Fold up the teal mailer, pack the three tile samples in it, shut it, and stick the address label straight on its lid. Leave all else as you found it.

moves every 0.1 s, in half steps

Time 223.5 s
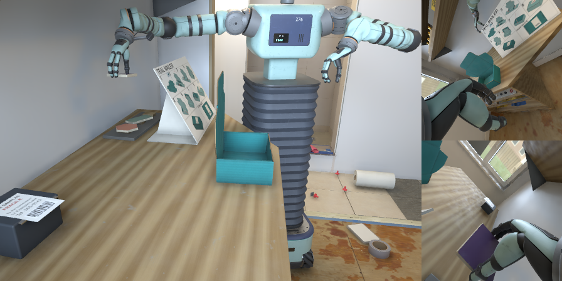C520 R424541514494600493474492404069t513495605i517576605m503577605e451507611 L608549534502598483590506543036t513485605i518436605m504436605e696518579

R563476422493502510500
R570478425494502511500
R576482430495502509500
R583484435494502508500
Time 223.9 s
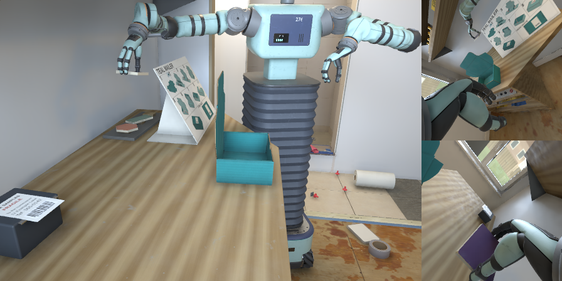C520 R438537498487599490473487405069t513495605i517576605m503577605e454508597 L608549534502598483590506543036t513485605i518436605m504436605e696518579

R588484441494502508500
R590482448495502509500t501534501
R592480452495502509500
R593476458495500506500
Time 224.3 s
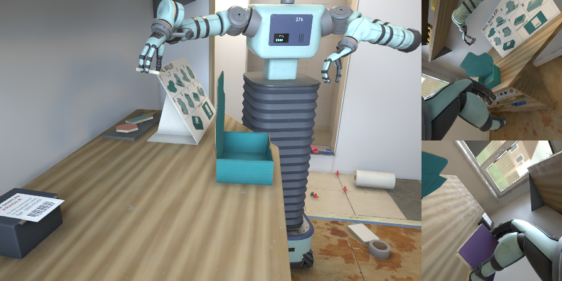C520 R457534485480597488472482406069t513495605i517576605m503577605e460511584 L608549534502598483590506543036t513485605i518436605m504436605e696518579

R595472462495498504500
R592470465495498504500
R594466469496498502500
R594464474497496500500
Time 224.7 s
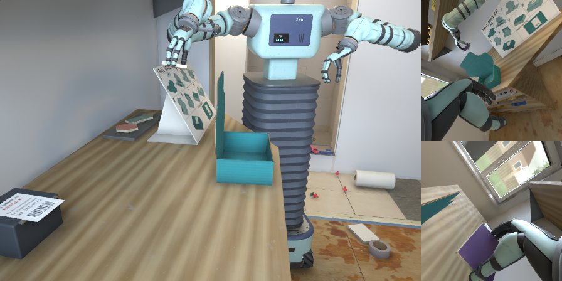C520 R477528477478596484473479406069t513495605i517576605m503577605e469513573 L608549534502598483590506543036t513485605i518436605m504436605e696518579

R594462476498494499500
R594464479498494496500
R595466482498492496500
R596472483501492496500
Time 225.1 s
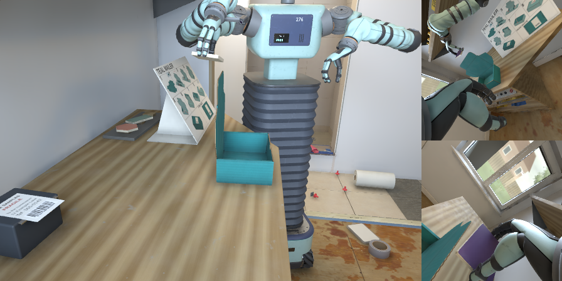C520 R496522472480596483476478405069t513495605i517576605m503577605e479512562 L608549534502599483590506543036t513485605i518436605m504436605e696518579

R597488486503490492500
R595508488505488491500
R577540491506490492500
R558568494508492493500
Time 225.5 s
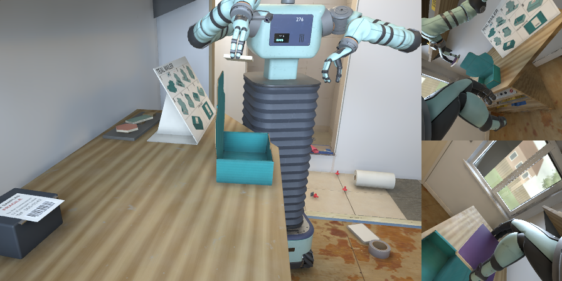C520 R518524468487598485483483403069t513495605i517576605m503577605e489514555 L609549534502598483590506543036t513485605i518436605m504436605e696518579

R537584498510492493500
R523594500511494496500
R512596501508496496500
R506596502508496496500
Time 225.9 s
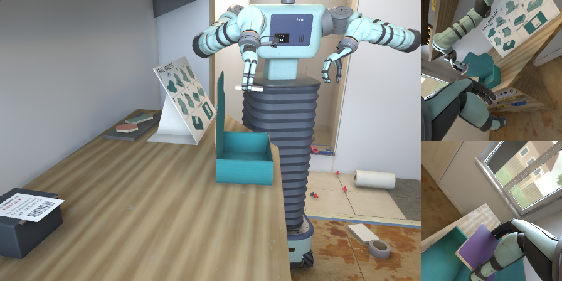C520 R525545468491599492487491401069t513495605i517576605m503577605e493522556 L609549534502599483590506543036t513485605i518436605m504436605e696518579

R503592502510496497500
R499588502507498498500
R499580502504500498500
R498570503506500499500
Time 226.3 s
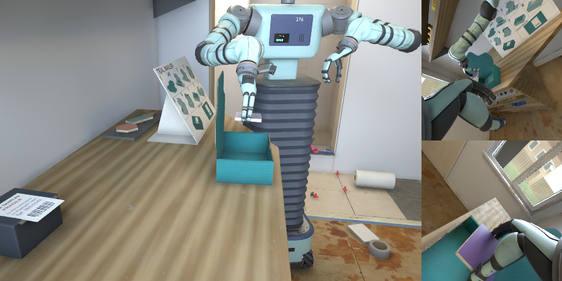C520 R525564468493600498488497401069t513495605i517576605m503577605e495530557 L609549534502598483590506543036t513485605i518436605m504436605e696518579

R499562504
R498552503
R499528504500498500500
hold
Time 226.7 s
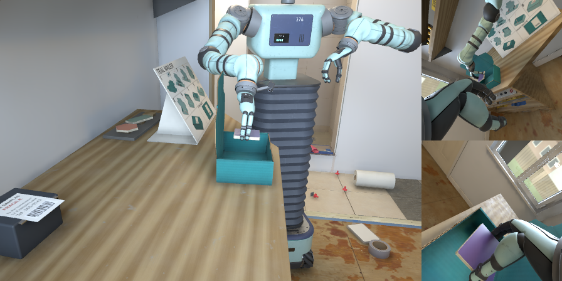C520 R524578468493600500489499401069t513495605i517576605m503577605e497534558 L609549534502599483590506543036t513485605i518436605m504436605e696518579

R500496503
Rt500533501
R500500503
R503526502500502500500
R506554502
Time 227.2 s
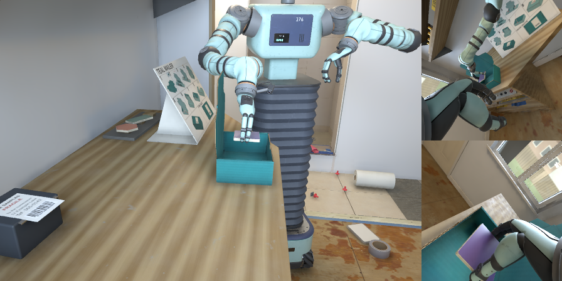C520 R524579468493600500489499401069t512495605i517576605m503577605e498535559 L609549534502598483590506543036t513485605i518436605m504436605e696518579

R506566502
R502566501
R500556503
R501544506
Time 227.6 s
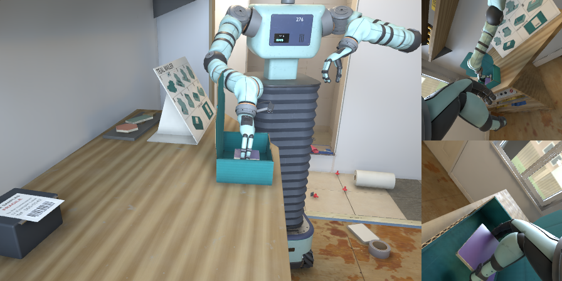C520 R525595467493600501489500401069t512495605i517576605m503577605e504539559 L609549534502599483590506543036t513485605i518436605m504436605e696518579

R499530504
R500520503
R500508503
R500500503
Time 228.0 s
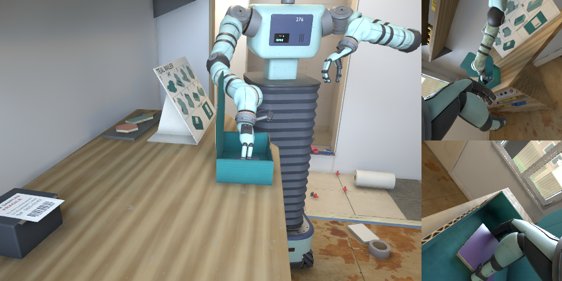C520 R525601468493600500489499401069t512495605i517576605m503577605e506540559 L609549535502598483590506543036t513485605i518436605m504436605e696518579

hold
hold
Rt500516502i500489500m500494500
Rt501500500i500500501m500499500
Rt500499500i500501500m500501500
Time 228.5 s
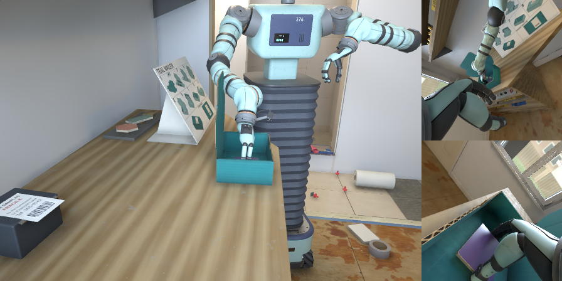C520 R525601468493600500489499401071t512493604i517577605m503577605e506540559 L609549535502598483590506543036t513485605i518436605m504436605e696518579

Ri500502500m500502500
Rt499500500i500503500m500503500
Rt500499500i500504500m500503500
R499498502t500493496i500510499m500512499
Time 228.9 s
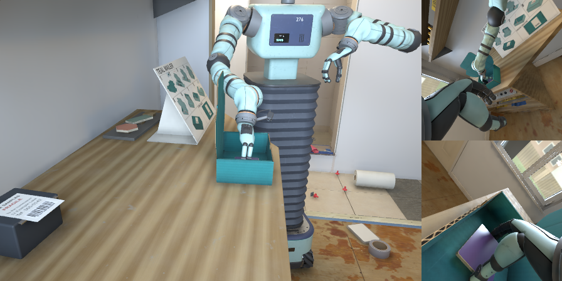C520 R525601468493600500489499401075t512491604i517578606m503579605e506540559 L609549535502598483590506543036t513485605i518436605m504436605e696518579

Rt500484492i501521493m500517496
Rt503483490i501521490m500521492
Rt498484489i501520487m500516491
Rt500492492i500512491m500511492
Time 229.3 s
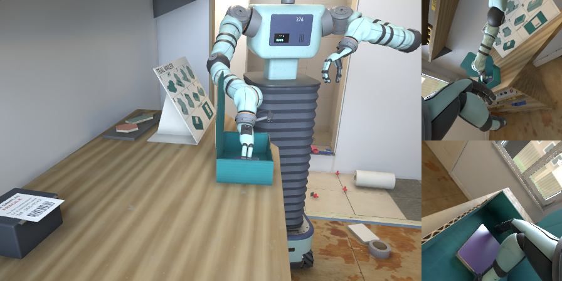C520 R525601467493600500489499401080t514476596i518598600m503599600e506540559 L609549534502599483590506543036t513485605i518436605m504436605e696518579

Rt499497497i500505495m500507495
Rt500501500i500503496
Rt500502501
hold
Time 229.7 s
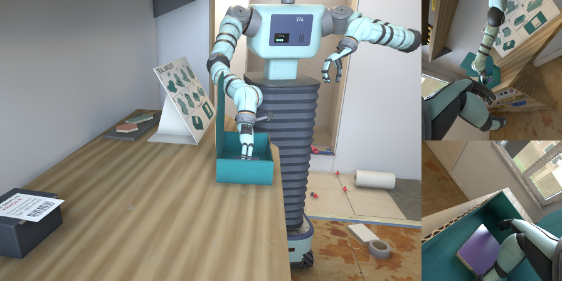C520 R525601468493600500489499401080t512471591i518606594m503608594e506540559 L609549535502598483590506543036t513485605i518436605m504436605e696518579

Ri500501498
hold
hold
R500488503
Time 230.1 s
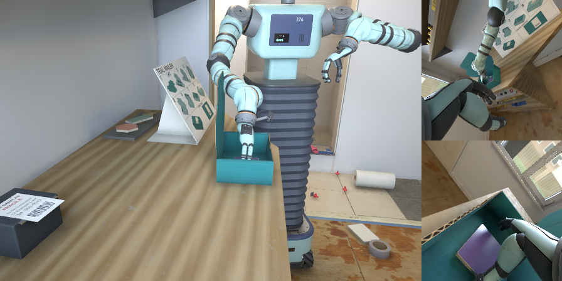C520 R525601468493600500489499401080t512472591i518607592m503608594e506540559 L609549534502598483590506543036t513485605i518436605m504436605e696518579

R500476503
R500462503
R500448503e481482495
R500434503
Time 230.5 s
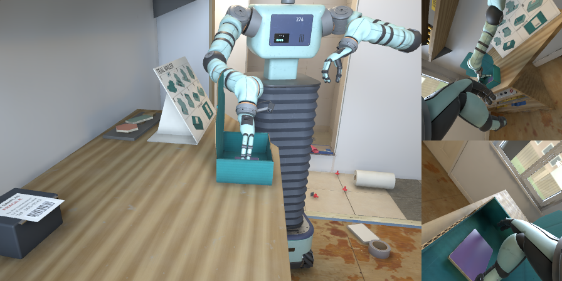C520 R525592468493600500489499401080t512472591i518607592m503608594e502538559 L609549534502599483590506543036t513485605i518436605m504436605e696518579

R500422503
R500410500
R500402497500502500500
R499398494499502502500
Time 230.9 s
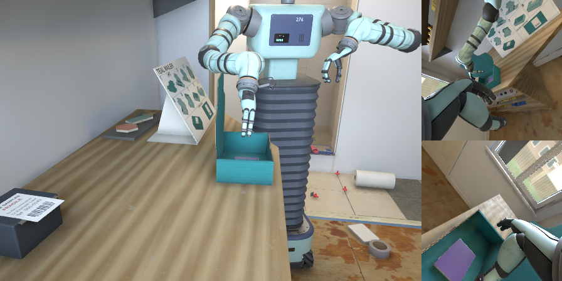C520 R525572467493600500488499401080t512472591i518607592m503608594e498533558 L609549534502599483590506543036t513485605i518436605m504436605e696518579

R497396490498504503500
R497398488496506505500
R494398485495506506500
R488398483495506506500
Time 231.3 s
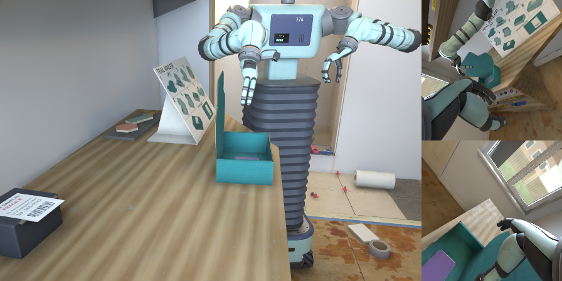C520 R524550463489599497484495401080t512472591i518607592m503608594e498524554 L609549534502599483590506543036t513485605i518436605m504436605e696518579

R483400482495506506500
R477402485494508508500e506446482
R467404487493508510500
R452414493490510510500
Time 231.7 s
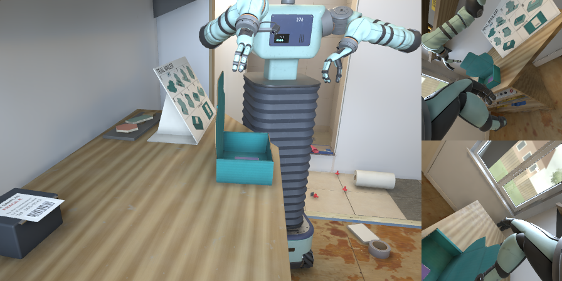C520 R517529459483598493479489403080t512472591i518607592m503608594e499513550 L609549534502599483590506543036t513485605i518436605m504436605e696518579

R434428500489512511500
R420448506490512513500
R409472516491510511500
R405492522491510508500
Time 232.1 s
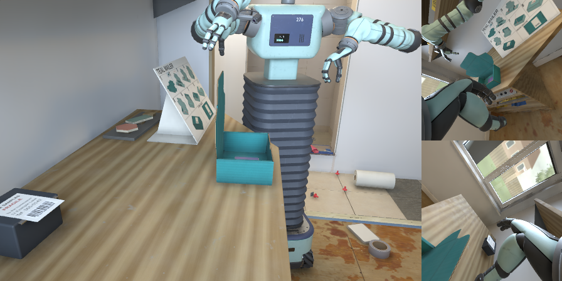C520 R501521460475596488473481406080t512472591i518607592m503608594e492509552 L609549534502598483590506543036t513485605i518436605m504436605e696518579

R404506527492508507500
R406514531494508508500
R409518533494508505500e445506546
R409522536496506502500
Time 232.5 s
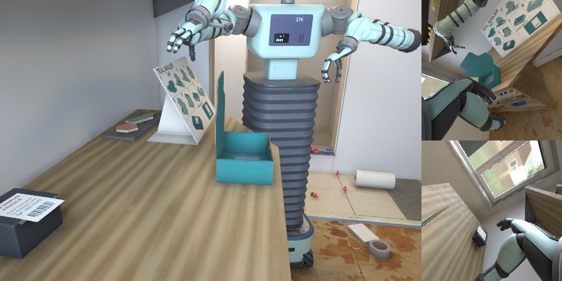C520 R480524466470594484468474409080t512472591i518607592m503608594e479511562 L608549534502599483590506543036t513485605i518436605m504436605e696518579

R411524537497504500500
R413526541498504499500
R413524541498506499500
R413524544498506496500
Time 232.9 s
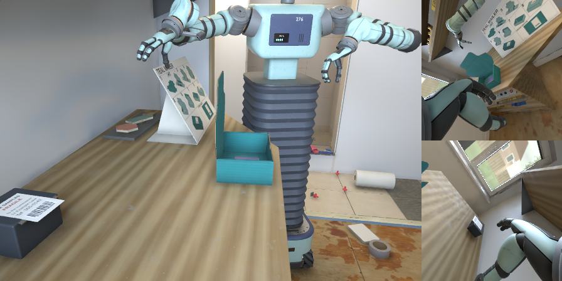C520 R457531475470594484464473411080t512472591i518607592m503608594e468512573 L608549534502598483590506543036t513485605i518436605m504436605e696518579

R415524545499504494500
R417522549499504492500
R417522552499504492500
R420522555500502490500
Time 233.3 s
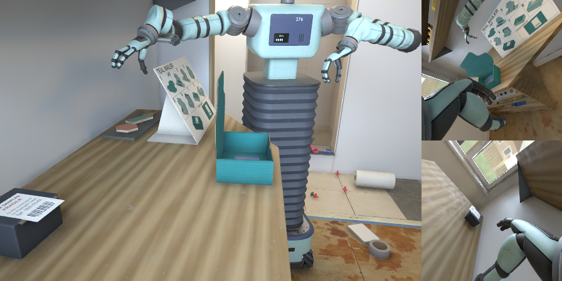C520 R438537485476596484460475412080t512472591i518607592m503608594e460511585 L608549534502598483590506543036t513485605i518436605m504436605e696518579

R422524559501502488500
R426524564501504488500
R430526568503504487500
R437528572503504487500
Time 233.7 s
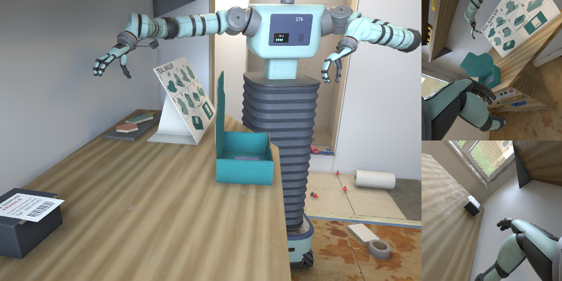C520 R422544499485598486456480413080t512472591i518607592m503608594e455508597 L608549534502599483590506543036t513485605i518436605m504436605e696518579

R446532577503506487500e484480551
R455534581503506487500
R465536584503504487500
R477540589504504488500
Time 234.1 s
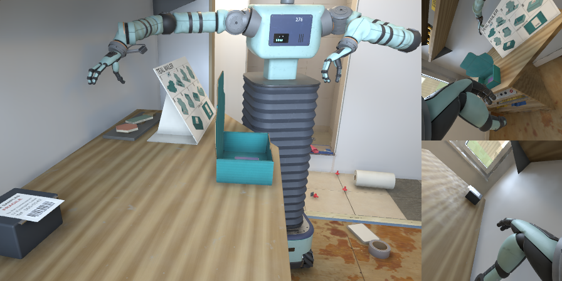C520 R412552516494599488451486414080t512472591i518607592m503608594e451503609 L608549534502599483590506543036t513485605i518436605m504436605e696518579

R488544591503506490500
R500546591505506491500
R509546590506506492500
R515548589505506494500
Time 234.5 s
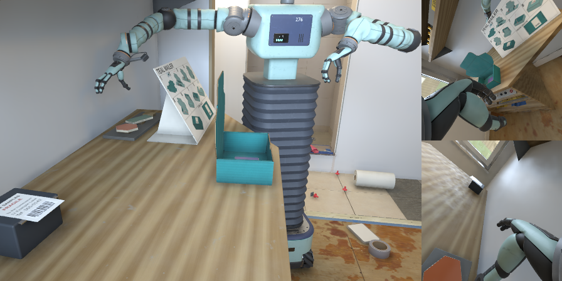C520 R412563536500600490446492416080t512472591i518607592m503608594e450498623 L608549535502599483590506543036t513485605i518436605m504436605e696518579

R520550589505506494500
R524550584505506494500
R526546578504506495500
R528544572504504495500
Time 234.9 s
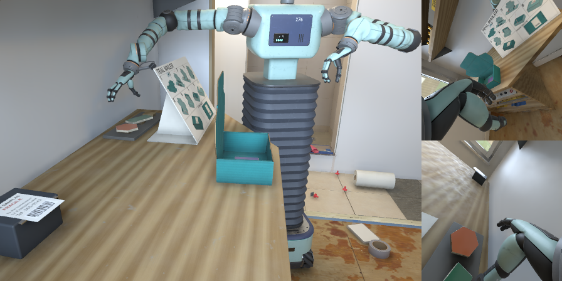C520 R417575553503600493442496418080t512472591i518607592m503608594e451500638 L608549535502599483590506543036t513485605i518436605m504436605e696518579

R527542564504504495500
R526540555502504497500
R523536545502502497500
R519532537502502497500
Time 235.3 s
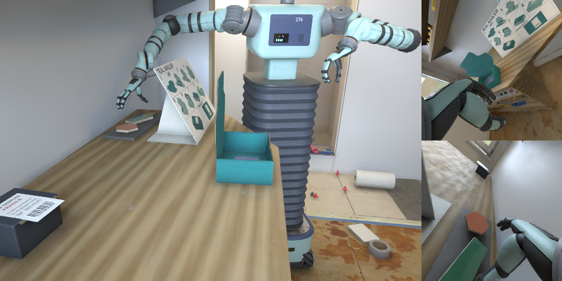C520 R422584565506600494441499420080t512472591i518607592m503608594e453505647 L608549535502598483590506543036t513485605i518436605m504436605e696518579

R516530528
R512522517
hold
hold
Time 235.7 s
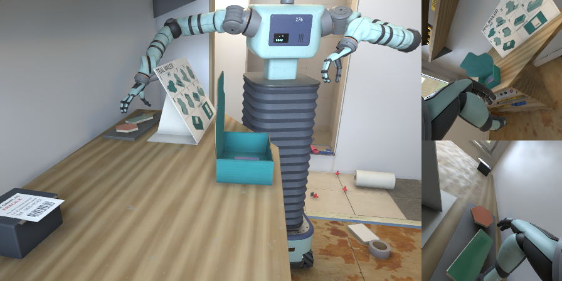C520 R423588568506600495440499420080t512472591i518607592m503608594e454509651 L608549535502598483590506543036t513485605i518436605m504436605e696518579

R502496501
hold
R502504501499500502500
R503520502498500503500
R503528502496500505500
